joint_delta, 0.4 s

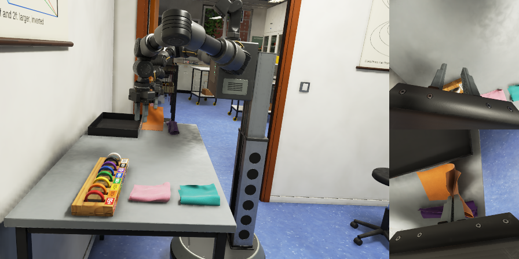R joints 99 51 -116 122 -58 1 -23, 430 -274 108, -1 25 -97, 1 -97 -25, 2. L joints 113 46 -122 119 -69 7 29, 459 327 167, 0 0 -100, -76 65 0, 33. Torso joints 801. Base. Camera 337 1621 464, -8 -97 -25, -99 6 9

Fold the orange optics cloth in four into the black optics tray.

R520373489515423463639498 L499500500500501499500500 B500500500
